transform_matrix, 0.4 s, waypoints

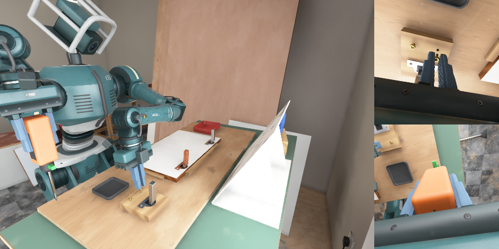R 312 -290 254, 13 0 -99, 0 -100 0, 42. L 413 -103 67, 14 -1 -99, 0 100 -1, 8. Base. Camera 805 -474 430, -48 82 -32, 86 51 -1
right matrix: 0.992 -0.005 0.126 0.312 -0.005 -1.000 0.001 -0.290 0.126 -0.001 -0.992 0.254; gripper: 0.042
left matrix: -0.990 -0.003 0.142 0.413 -0.004 1.000 -0.012 -0.103 -0.142 -0.013 -0.990 0.067; gripper: 0.008
base: 0.000 0.000 0.000

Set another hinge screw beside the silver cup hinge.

right matrix: 0.992 -0.005 0.126 0.312 -0.005 -1.000 0.000 -0.289 0.126 -0.001 -0.992 0.255; gripper: 0.032
left matrix: -0.990 -0.002 0.141 0.412 -0.004 1.000 -0.012 -0.102 -0.141 -0.013 -0.990 0.059; gripper: 0.000
